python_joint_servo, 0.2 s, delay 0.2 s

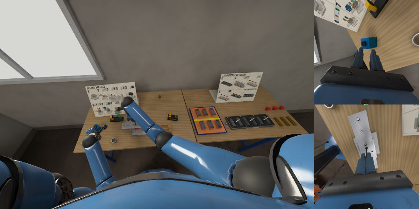R joints -40 36 65 0 -102 135, 507 146 165, 0 -1 -100, 100 -7 0, 4. L joints 30 -13 115 -1 -57 92, 449 431 143, 61 36 -71, -59 -38 -71, 22. Torso joints 831. Base. Camera 103 -5 889, 60 -4 -80, -7 -100 0
right.servo_j([-0.706, 0.628, 1.138, -0.008, -1.775, 2.349])
right.gripper.move(0.004)
left.servo_j([0.523, -0.234, 2.007, -0.010, -0.987, 1.612])
left.gripper.move(0.022)
torso.move(0.831)
base.move(0.000, 0.000, 0.000)

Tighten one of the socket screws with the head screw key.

right.servo_j([-0.708, 0.624, 1.165, -0.011, -1.795, 2.848])
right.gripper.move(0.000)
left.servo_j([0.524, -0.235, 2.008, -0.010, -0.988, 1.612])
